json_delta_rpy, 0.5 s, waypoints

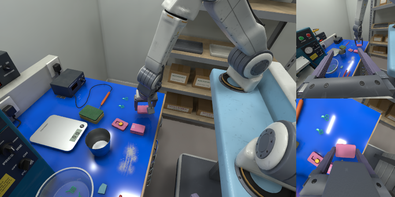R 627 -104 816, 10 -30 -95, -95 -32 0, 65. L 494 327 1081, 57 -79 -23, -82 -55 -13, 80. Camera 533 380 1344, 12 -72 -69, -97 -23 7

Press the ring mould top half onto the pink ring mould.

{"right": {"position": {"x": 13.3, "y": 11.9, "z": 9.1}, "rotation": {"roll": 2.2, "pitch": -0.4, "yaw": 24.3}, "grip": 0.69}, "left": {"position": {"x": -0.1, "y": -0.1, "z": 0.2}}}
